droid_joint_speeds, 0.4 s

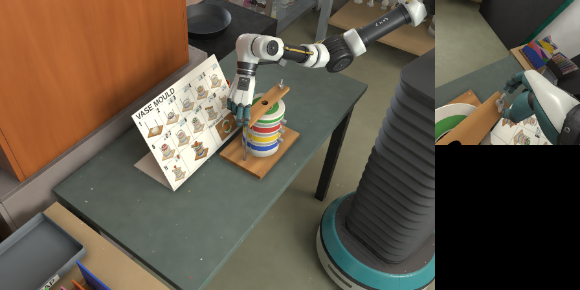R joints 45 25 70 45 -89 -41, 601 -361 233, 0 0 -100, 79 61 0, 39, tips 10 22 124, 24 75 125, 6 75 125, -10 40 66, -22 39 59. Torso joints 444. Base. Camera 1290 367 1148, -43 -54 -72, -79 62 0

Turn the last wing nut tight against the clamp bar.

[-0.06, -0.12, 0.16, -0.11, -0.04, 0.11, 0.52, 0.009, -0.009, 0.000, 0.000, 0.000, 0.000, 0.000, 0.000, 0.000, 0.000, 0.000, 0.000, 0.000, 0.000, 0.000, 0.000, 0.000, 0.000, 0.000]
